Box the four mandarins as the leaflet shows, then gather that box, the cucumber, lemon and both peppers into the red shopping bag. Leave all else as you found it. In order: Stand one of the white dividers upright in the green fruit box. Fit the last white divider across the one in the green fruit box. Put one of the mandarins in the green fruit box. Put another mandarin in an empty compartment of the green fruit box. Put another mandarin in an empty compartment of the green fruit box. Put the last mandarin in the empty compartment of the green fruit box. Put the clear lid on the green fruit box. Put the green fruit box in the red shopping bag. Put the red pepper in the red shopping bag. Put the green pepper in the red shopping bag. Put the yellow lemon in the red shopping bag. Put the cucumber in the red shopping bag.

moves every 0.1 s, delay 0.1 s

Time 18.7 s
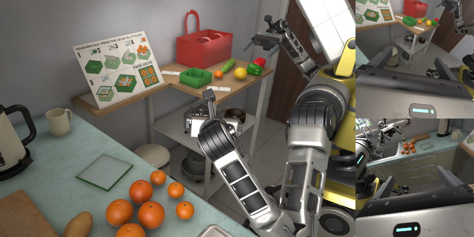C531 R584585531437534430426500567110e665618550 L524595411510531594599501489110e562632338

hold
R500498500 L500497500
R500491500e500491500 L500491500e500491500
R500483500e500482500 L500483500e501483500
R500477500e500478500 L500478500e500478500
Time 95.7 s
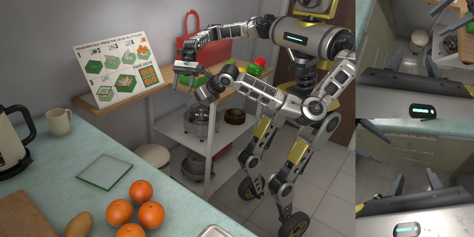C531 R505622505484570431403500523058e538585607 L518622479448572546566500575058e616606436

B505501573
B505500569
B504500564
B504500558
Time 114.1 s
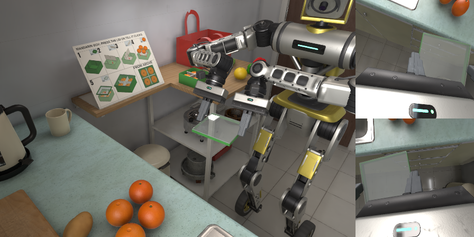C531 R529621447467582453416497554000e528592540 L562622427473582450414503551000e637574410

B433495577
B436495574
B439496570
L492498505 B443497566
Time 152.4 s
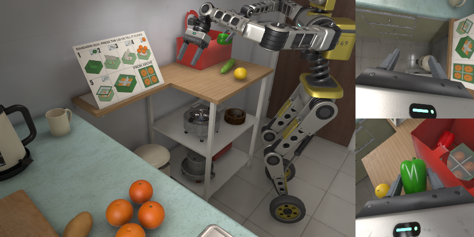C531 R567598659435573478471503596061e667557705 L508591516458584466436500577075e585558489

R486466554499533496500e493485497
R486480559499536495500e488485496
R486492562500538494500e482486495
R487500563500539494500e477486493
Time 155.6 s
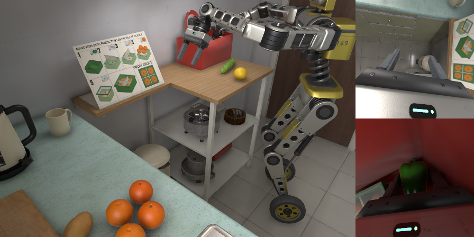C531 R556642729471584546584500554072e638566697 L508591516458584466436500577075e585558489

R500500501
hold
hold
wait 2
R500487500
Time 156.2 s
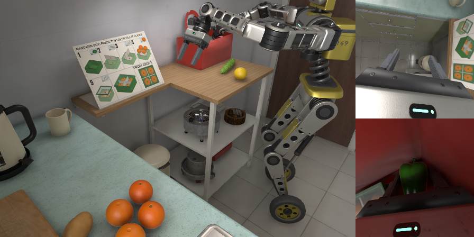C531 R556642729471584546584500554072e638566697 L508591516458584466436500577075e585558489

R500473500e507487503
R500459499e509479503
R500450496
R499446484
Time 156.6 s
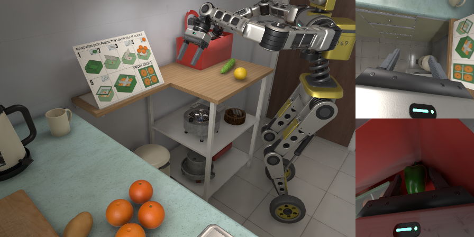C531 R556628728470584546584500554072e642558698 L508591516458584466436500577075e585558489

R498446473500500500528
R498444475500498500500
R501444480500493500500
R507458469499481501500
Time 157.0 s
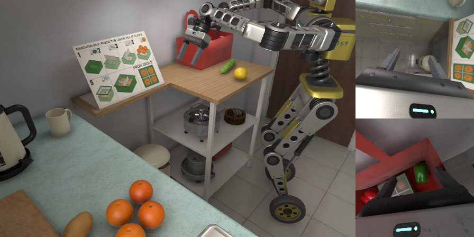C531 R556604719469584545583500556100e646550698 L508591516458584466436500577075e585558489

R513476452499470502500
R516488443500464502500e535502511
R516493439500461502500
R517498438499461501500
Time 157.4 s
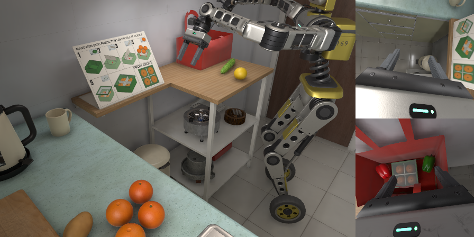C531 R562593698450583526549502587100e660551703 L508590516458584466437500577075e585558489

R518503438499461502500
R519509438499461502500
R520514437499461502500
R521518437499461502500
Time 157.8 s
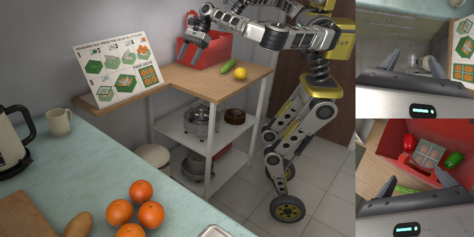C531 R570595671442581493492503600100e667556705 L508591516458584466436500577075e585558489

R522523438499461501500e499505501
R522527440499462502500e492501499
R522530441499463502500
R522532443499464501500
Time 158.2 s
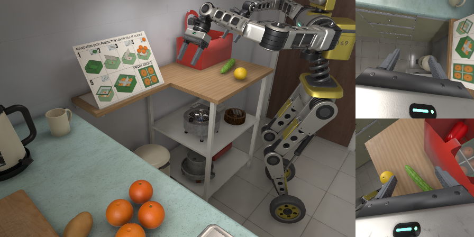C531 R579605644453579462439502579100e664557705 L508591516458584466436500577075e585558489

R522534445499465501500
R521532450498468502500
R519529456499471501500
R515522467499478501500
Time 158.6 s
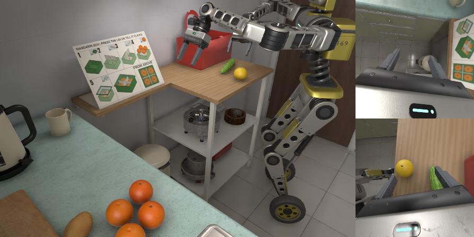C531 R588619622476578443408501540100e650560702 L508591516458584466436500577075e585558489

R510515479499486501500
R505507490500493500500
R501502497500498500500
hold
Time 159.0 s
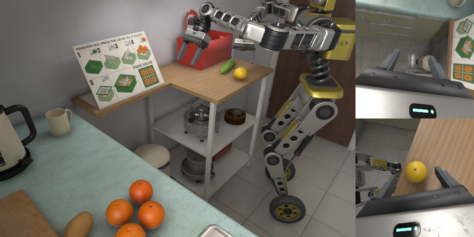C531 R592624614486578439402500522100e645561700 L508591516458584466436500577075e585558489

hold
R500508498e496499498
R499517494
R497522492
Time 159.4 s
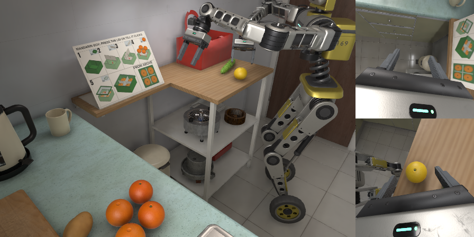C531 R592627613486578439402500522100e643562699 L508591516458584466436500577075e585559489

R497525491
R498525491
R498521491
R499517493
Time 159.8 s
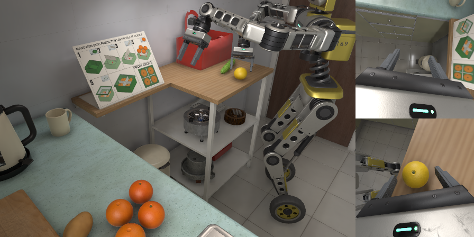C531 R590637609486578439402500522100e636566696 L508591516458584466436500577075e585559489

R499513494
R499507497
R500502499
hold
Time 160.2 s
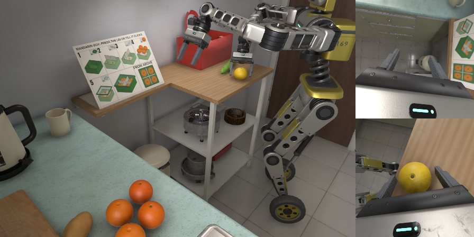C531 R590642607486578439402500522100e634568694 L508591516458584466436500577075e585559489

R500500500500500500460
R500500500
hold
hold
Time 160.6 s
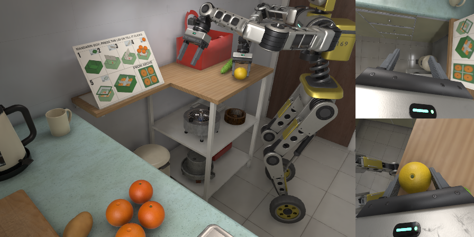C531 R590642607486578439402500522070e634568694 L508591516458584466436500577075e585559489

hold
hold
R499487500
R498473502
R491460507500502500500e509482504
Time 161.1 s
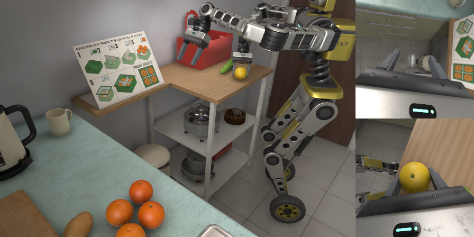C531 R590638607486578439403500522068e636565695 L508591516458584466436500577075e585559489

R482452513500503500500e511479505
R472453521501504499500
R463459528501506499500
R458462531501507499500
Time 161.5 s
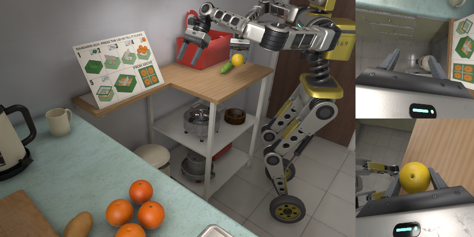C531 R581619614483579440404500527068e639558697 L508591516458584466436500577075e585558489

R457463532501507500500
R457464533502508500500
R457465535502508500500e490486492
R457468537502509500500e487487490
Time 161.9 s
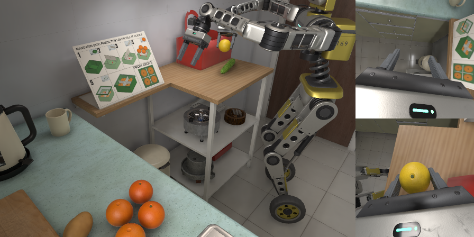C531 R562603629478580444408501538068e636553694 L508591516458584466436500577075e585558489

R458472541502510500500e486490489
R460478546502511499500e487494489
R463484550502512499500e485496488
R467494555502513499500e486500489
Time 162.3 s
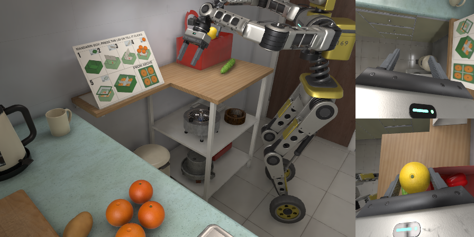C531 R544592648471582450414501552068e630550689 L508591516458584466436500577075e585558489

R471504556503514499500e485504489
R478521546503511500500e487510492
R485535531502508500500
R492543516
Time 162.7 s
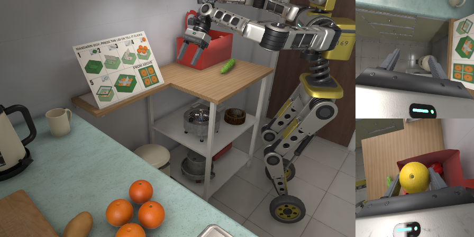C531 R533596669464583458424500566068e624555686 L508591516458584466436500577075e585558489

R498545505
R500542496
R501535489
R501527483
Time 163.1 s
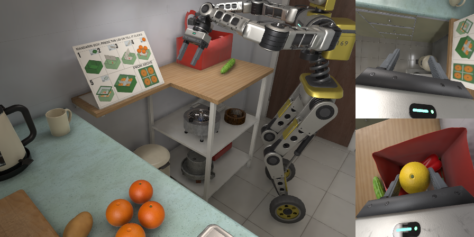C531 R531615670463584459426500567068e623563686 L508591516458584466436500577075e585558489

R501522480
R501521484
R500521491
R500521496
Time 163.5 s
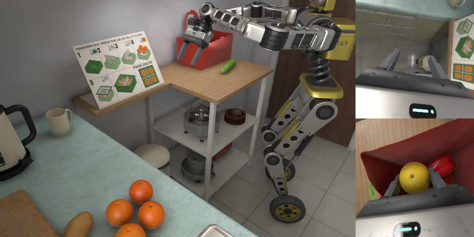C531 R532625663463584460426500567068e623567686 L508591516458584466436500577075e585558489

R500521499
R501522500
R500521500
R500520500
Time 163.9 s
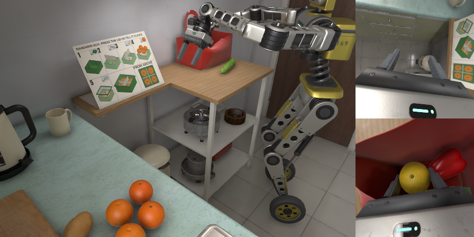C531 R532635663463584459426500567068e622572685 L508591516458584466436500577075e585558489

R501519501
R500510500
R500503500501500500512
hold
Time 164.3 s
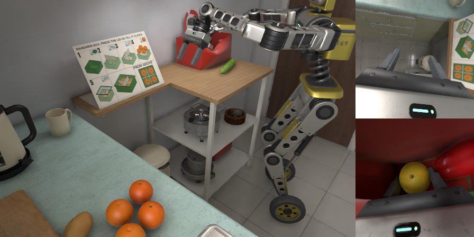C531 R532641663463584459426500567068e621575683 L508591516458584466436500577075e585558489

hold
hold
hold
hold
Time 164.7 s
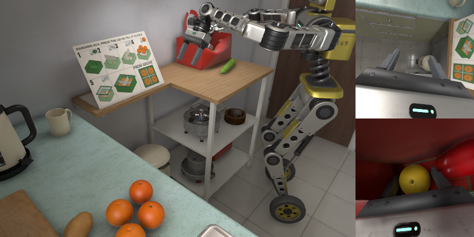C531 R532641663463584460426500567080e621574683 L508591516458584466436500577075e585558489

hold
hold
hold
hold
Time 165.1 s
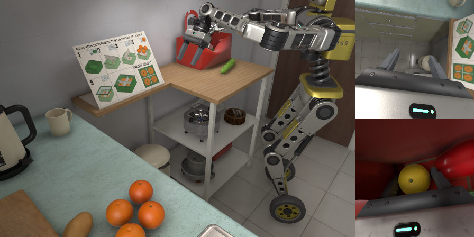C531 R532641663463584460426500567080e621574683 L508591516458584466436500577075e585558489

hold
hold
hold
R500498500
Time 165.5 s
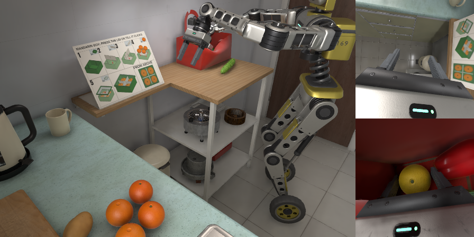C531 R532641663463584460426500567080e621574683 L508591516458584466436500577075e585558489

R500488500
R500475500e502483504
R500459501
R500449504
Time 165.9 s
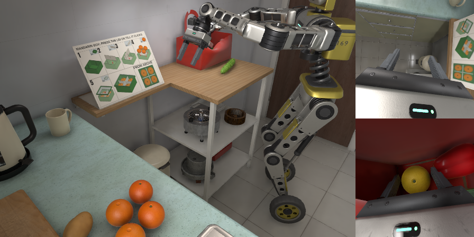C531 R532634663463584460426500567080e622568685 L508590516458584466436500577075e585558489

R500447516
R500448527499500500490
R503445520
R510445506499498500500
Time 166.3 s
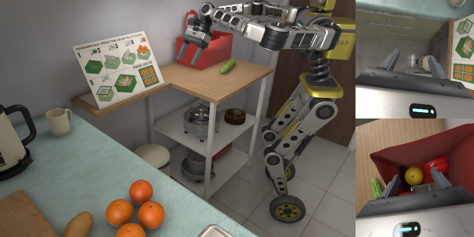C531 R532610671463584460426500568070e625558687 L508591516458584466436500577075e585558489

R528460494498495502500
R545480487496493503500e542490529
R555492484495491503500
R560499481494489503500
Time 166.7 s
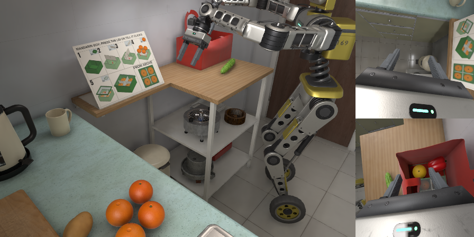C531 R546595667464581454421500561070e641554697 L508591516458584466436500577075e585558489

R560509481494489503500
R558519482494490503500
R549533485495491502500
R539546488496493502500
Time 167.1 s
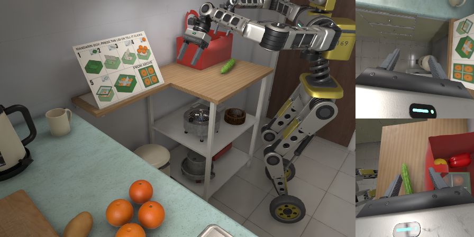C531 R571600660467575442413500549070e662561705 L508591516458584466436500577075e585558489

R526552491497495501500
R516550495498497500500
R509541497e500506501
R505529498e498502501
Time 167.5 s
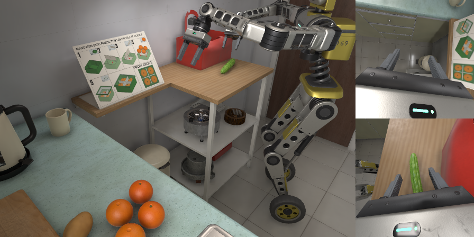C531 R582622656470572438410500543070e667566705 L508591516458584466436500577075e585558489

R503515499
hold
R500500501
hold
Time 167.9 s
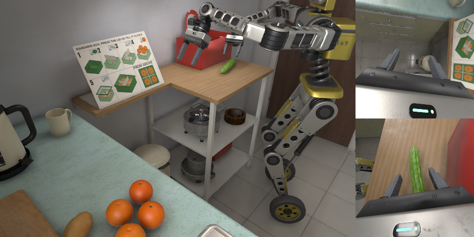C531 R583627656470572438410500543070e666567705 L508591516458584466436500577075e585558489

hold
hold
R505500508500501501500
R510500516500503501500
R512500518500504500500
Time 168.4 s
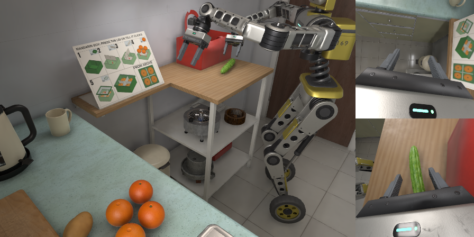C531 R584627659469572438411500545070e670567706 L508591516458584466436500577075e585558489

R510500515500504500500
R506500509
hold
hold
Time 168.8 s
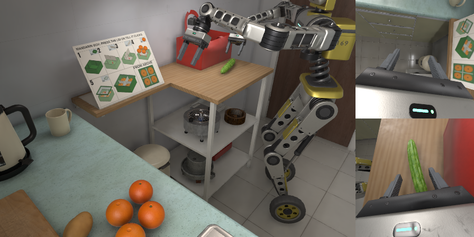C531 R588627664466572439413499549070e675567706 L508591516458584466436500577075e585558489

hold
hold
R498512498
R495525495
R494531492
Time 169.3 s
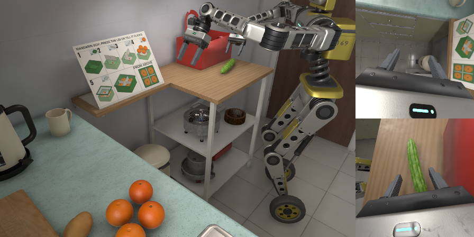C531 R587631663466572439412499548070e672568706 L508591516458584466436500577075e585558489

R494530490
R494525490
R495519492
R498510495
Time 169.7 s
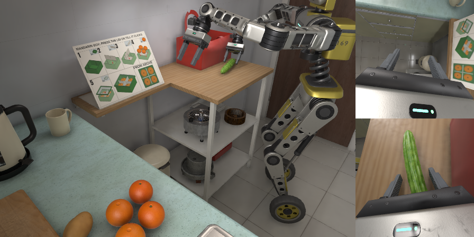C531 R584643659466572439412500548070e665571705 L508591516458584466436500577075e585558489

R500503498
R500500500
R500500500500500500460
R500500500500500500460
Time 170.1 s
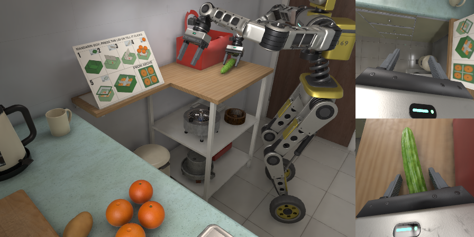C531 R584645658466572439413499548070e665571705 L508591516458584466436500577075e585558489

R500500500500500500469
hold
hold
hold
R500488500
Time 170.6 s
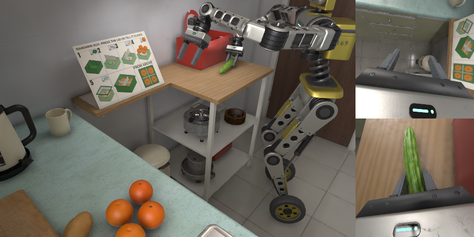C531 R584645658466572439412500548038e665571705 L508591516458584466436500577075e585558489

R500475501500501500500
R499461503500502500500
R498451506499504500500
R497444510499508500500
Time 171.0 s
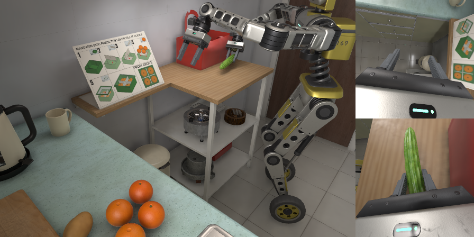C531 R584632659465572441414500551038e671568706 L508591516458584466436500577075e585558489

R496442514500511500500
R494443519500514500500
R490446523499516500500
R479454530499517501500
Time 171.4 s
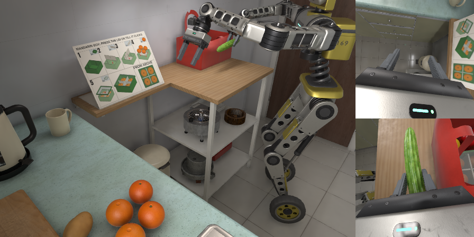C531 R581607667455572448425500566038e678565706 L508591516458584466436500577075e585558489

R469464537500518501500e487490500 Le500500501
R461477540500518500500
R457487542500518500500
R459497538500515500500
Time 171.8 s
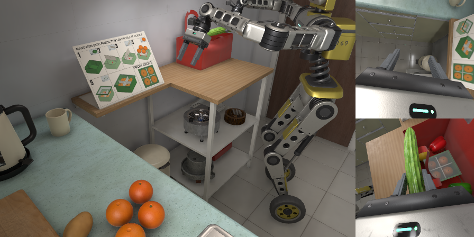C531 R567594683443572462445500583038e669561705 L508591516458584466436500577075e585558489

R463501533500513501500
R472502525501510501500
R482501517501506501500
R491500508500503501500
